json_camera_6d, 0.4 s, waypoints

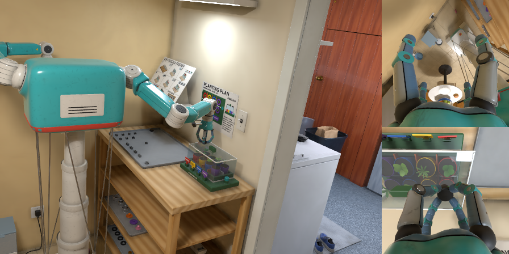R 76 79 1958, -11 94 32, 19 -30 94, 26, tips 0 -19 122, 19 0 122, 0 20 122, -20 0 122. L -810 -226 1927, -12 94 32, 84 -8 54, 126, tips 0 73 123, 73 0 123, 0 -73 123, -73 0 123. Base. Camera 872, 12 -94 -32
{"right": {"position": [0.076, 0.079, 1.958], "rotation": [-0.974, -0.170, 0.148, 0.194, -0.297, 0.935], "gripper": 0.026, "thumb": [0.000, -0.019, 0.122], "index": [0.019, 0.000, 0.122], "middle": [0.000, 0.020, 0.122], "ring": [-0.020, 0.000, 0.122]}, "left": {"position": [-0.810, -0.226, 1.927], "rotation": [-0.528, -0.332, 0.781, 0.841, -0.077, 0.535], "gripper": 0.126, "thumb": [0.000, 0.073, 0.123], "index": [0.073, 0.000, 0.123], "middle": [0.000, -0.073, 0.123], "ring": [-0.073, 0.000, 0.123]}, "base": [0.000, 0.000, 0.000]}

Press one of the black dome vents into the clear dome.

{"right": {"position": [0.075, 0.088, 1.960], "rotation": [-0.976, -0.165, 0.144, 0.188, -0.290, 0.939], "gripper": 0.011, "thumb": [0.000, -0.008, 0.117], "index": [0.002, 0.000, 0.114], "middle": [0.000, 0.002, 0.114], "ring": [-0.003, 0.000, 0.114]}, "left": {"position": [-0.811, -0.225, 1.927], "rotation": [-0.528, -0.335, 0.780, 0.841, -0.077, 0.536], "gripper": 0.126, "thumb": [0.000, 0.073, 0.123], "index": [0.073, 0.000, 0.123], "middle": [0.000, -0.073, 0.123], "ring": [-0.073, 0.000, 0.123]}, "base": [0.000, 0.000, 0.000]}
